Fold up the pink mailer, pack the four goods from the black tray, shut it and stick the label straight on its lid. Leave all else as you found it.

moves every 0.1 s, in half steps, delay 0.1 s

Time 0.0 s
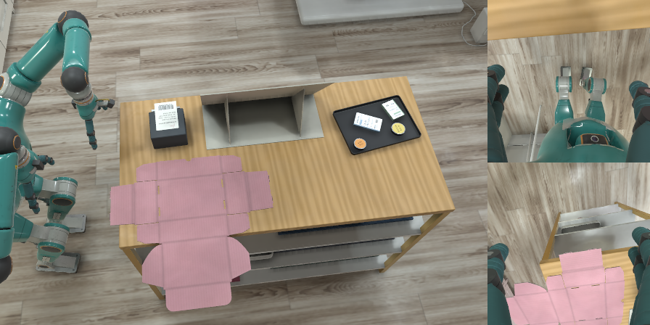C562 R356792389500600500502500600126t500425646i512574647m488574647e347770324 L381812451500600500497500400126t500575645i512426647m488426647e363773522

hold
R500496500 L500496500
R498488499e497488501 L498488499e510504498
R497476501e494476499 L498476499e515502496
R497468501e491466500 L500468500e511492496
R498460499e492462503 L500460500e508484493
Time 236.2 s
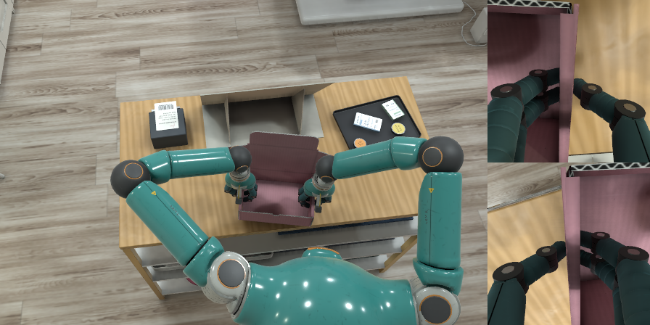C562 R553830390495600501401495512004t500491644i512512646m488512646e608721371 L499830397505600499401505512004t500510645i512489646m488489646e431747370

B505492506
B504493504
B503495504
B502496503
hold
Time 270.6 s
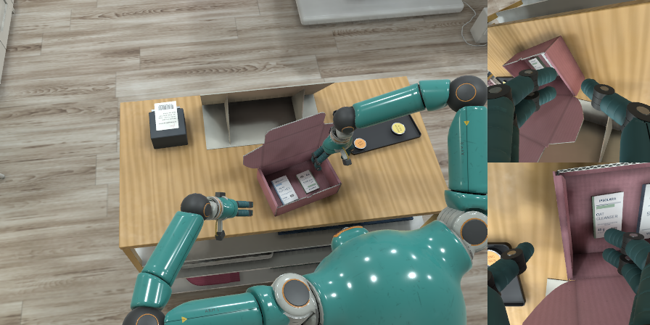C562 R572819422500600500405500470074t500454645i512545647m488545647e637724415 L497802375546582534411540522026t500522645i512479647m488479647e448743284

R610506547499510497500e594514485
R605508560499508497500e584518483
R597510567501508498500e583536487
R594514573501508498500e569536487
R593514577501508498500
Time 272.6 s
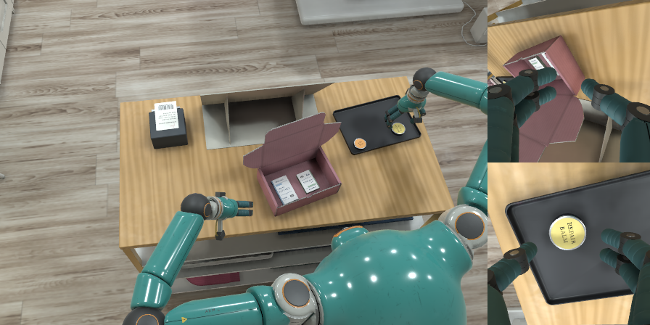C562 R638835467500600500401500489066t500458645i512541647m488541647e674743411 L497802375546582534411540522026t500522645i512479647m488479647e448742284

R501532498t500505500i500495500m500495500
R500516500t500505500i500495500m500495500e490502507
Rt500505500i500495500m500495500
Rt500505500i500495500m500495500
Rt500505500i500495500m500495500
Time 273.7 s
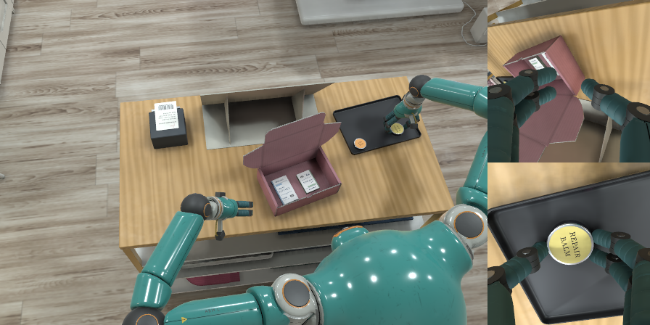C562 R638842467499600500401499489043t500470646i512532647m488529647e672746413 L497802375546582534411540523026t500522645i512479647m488479647e448742284

R501458498501502498500t500514497i500490498m500491498e518496488
R494436495500506500500t500514496e520486485
R484432486500508500500i500489498m500490498
R457440470500512500500
R435460449498516499500m500489498
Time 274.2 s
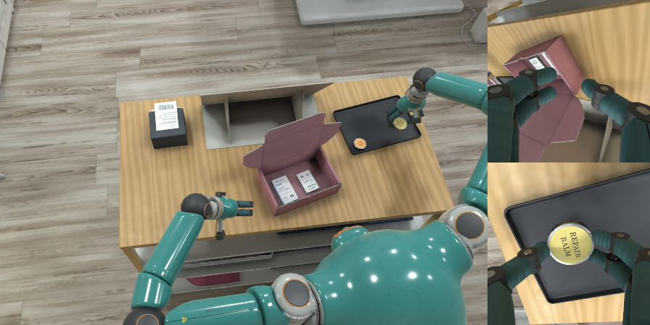C562 R636830466499600501400500493040t500472645i512531646m488528646e676742409 L497801375546582534411540523026t500522645i512479647m488479647e448742284

R418472435500518500500
R410478427500518500500e477472503
R407482423500518500500e468472508
R405482423500520500500e460472511
R405484423499520502500e454478515
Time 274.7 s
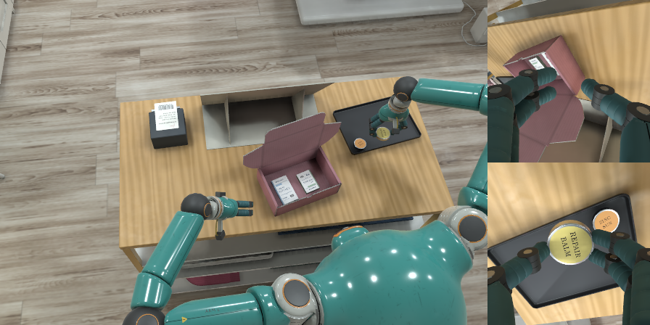C562 R615822448500600501400500509040t500472645i512531646m488528647e671735409 L497801375546582534411540523026t500522645i512479647m488479647e448742284

R404482426499520502500e445474515
R401486432499518502500e426472517
R396490438499516502500
R390494447499516502500
R390500453498514499500
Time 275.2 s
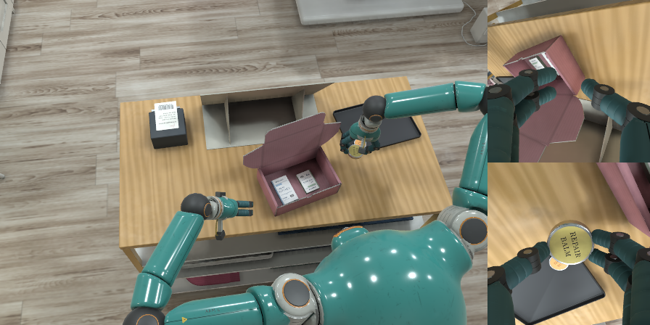C562 R588818429500600501403500526040t500472645i512531646m488528647e654728414 L497801375546582534411540523026t500522645i512479647m488479647e448742284

R388500456500512500500e391490508
R385500457499512502500e386492500
R385498457499512502500e391500495
R387500458499512502500e393506489
R393508459501510503500
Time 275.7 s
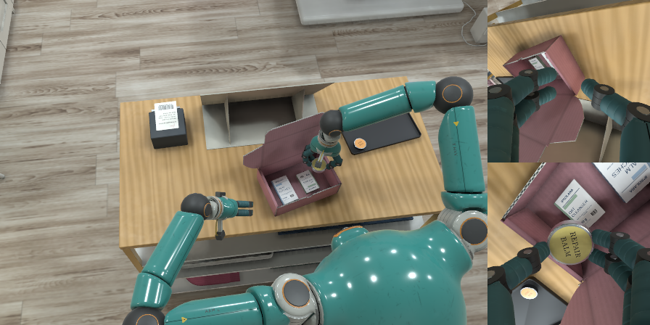C562 R557818417501600500407501537040t500472645i512531646m488528647e623727415 L497801375546582534411540523026t500522645i512479647m488479647e448742284

R403518463501510503500
R431540473
R459562484500504500500e446536493
R483568494e466532498
R496562500
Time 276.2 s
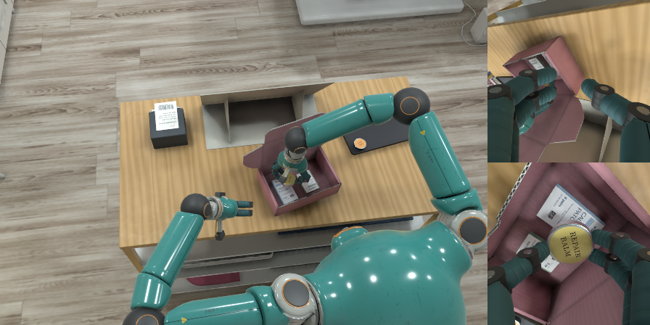C562 R535827408501600500410501545040t500472645i512531646m488528647e601734412 L497801375546582534411540523026t500522645i512479647m488479647e448743284

R502552501
R500536500
R500520500
hold
hold
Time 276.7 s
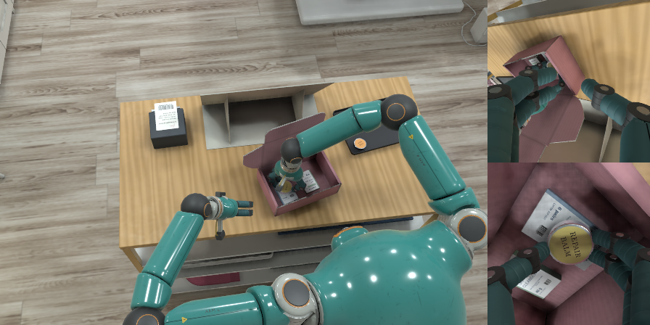C562 R534839408501600500411501545040t500472645i512531646m488528647e597741413 L497801375546582534411540523026t500522645i512479647m488479647e448743284

hold
R502502501t500506499i500494499m500495499
Rt500501500i500499500m500499500
R500504500t500499500i500502500m500502500
Rt500498500i500503500m500503500
Rt500497500i500504500m500504500
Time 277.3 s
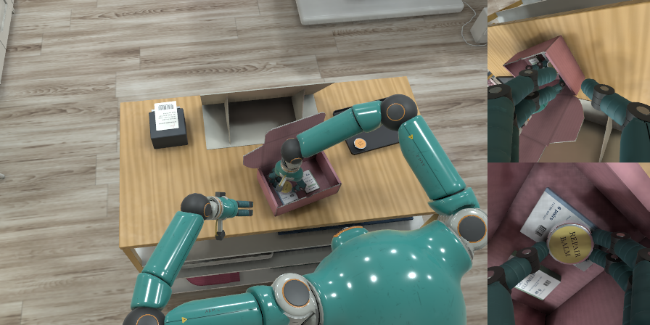C562 R534839408500600500411500545043t500470645i512532647m488530647e597741413 L497801375546582534411540523026t500522645i512479647m488479647e448743284

Rt500491500i500508500m500508500
Ri500506500
R500496500i500503500
R500480500
R500462500500498500500
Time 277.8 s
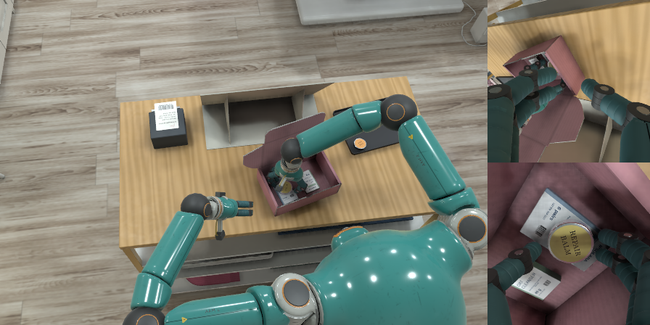C562 R534839408500600500411500545059t500462645i512539647m488537647e597741413 L497801375546582534411540523026t500522645i512479647m488479647e448743284

R500446500500496500500
R504438500500496500500e518460493
R519432506500492500500
R541436516500486500500
R569458527500480500500
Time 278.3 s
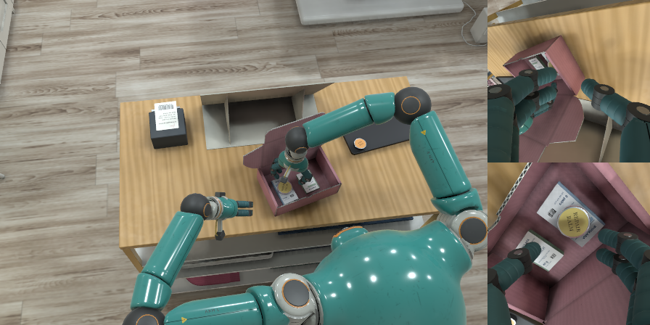C562 R537823409500600500408500540060t500461645i512539647m488538647e603732412 L497801375546582534411540523026t500522645i512479647m488479647e448743284

R592482535498474499500e594484520
R606496538498472499500e602488517
R609500540501472498500
R610502538499470497500
R607500539499470497500
